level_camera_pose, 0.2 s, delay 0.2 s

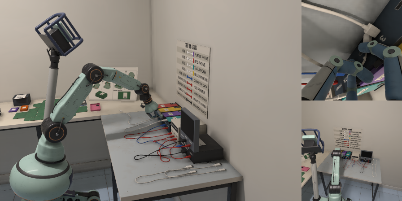R 34 681 1717, 41 91 11, 88 -42 23, 36, tips 0 28 100, 20 11 143, -25 14 146. Base. Camera 710, -1 30 95, 100 2 0
R509670679541591511588458523036t500500500i500500500m500500500 B500500500

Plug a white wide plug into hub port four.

R509670679541591511588458523055t500501502i520513505m497502501
